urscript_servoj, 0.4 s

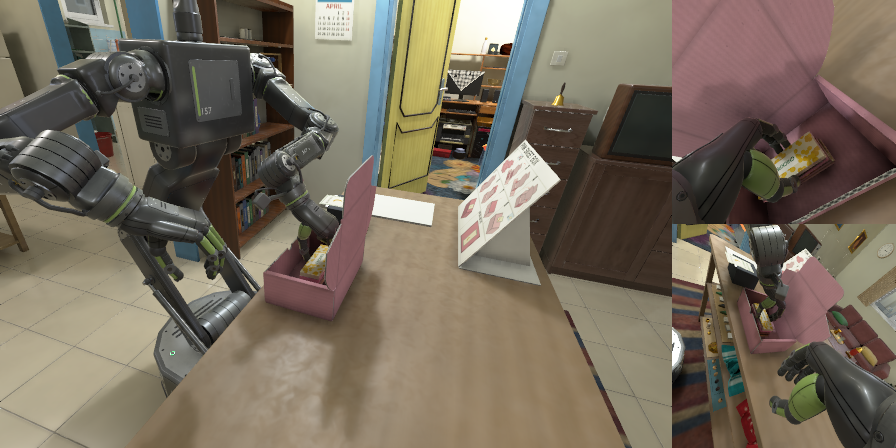R joints 3 70 3 99 102 -71 -50, 411 -394 926, 5 7 -100, 57 82 9, 31, tips 15 23 124, 21 70 125, 4 70 125, -13 70 121, -27 72 109. L joints 64 -8 -89 72 27 -89 90, 486 -124 822, -1 5 -100, -99 -15 0, 40, tips 16 -19 124, 24 -74 125, 7 -74 125, -10 -43 56, -22 -42 51. Torso joints 418. Base. Camera 806 -679 1240, -40 80 -45, 88 47 5
servoj([0.0543, 1.2179, 0.0561, 1.7303, 1.7841, -1.2347, -0.8784]) # right
rq_move(172) # right
set_thumb([0.015, 0.023, 0.124]) # right
set_index([0.021, 0.070, 0.125]) # right
set_middle([0.004, 0.070, 0.125]) # right
set_ring([-0.013, 0.070, 0.121]) # right
set_little([-0.027, 0.072, 0.109]) # right
servoj([1.1165, -0.1391, -1.5482, 1.2607, 0.4755, -1.5567, 1.5677]) # left
rq_move(148) # left
set_thumb([0.016, -0.019, 0.124]) # left
set_index([0.024, -0.074, 0.125]) # left
set_middle([0.007, -0.074, 0.125]) # left
set_ring([-0.010, -0.043, 0.056]) # left
set_little([-0.022, -0.042, 0.051]) # left
set_torso([0.418])
set_base([0.000, 0.000, 0.0000])

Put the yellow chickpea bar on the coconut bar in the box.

set_thumb([0.016, 0.023, 0.124]) # right
set_middle([0.004, 0.069, 0.125]) # right
servoj([1.1180, -0.1392, -1.5465, 1.2640, 0.4764, -1.5607, 1.5677]) # left
rq_move(139) # left
set_thumb([0.016, -0.016, 0.124]) # left
set_index([0.024, -0.076, 0.125]) # left
set_middle([0.007, -0.076, 0.125]) # left
set_ring([-0.010, -0.043, 0.055]) # left
set_base([0.000, 0.000, 0.0002])
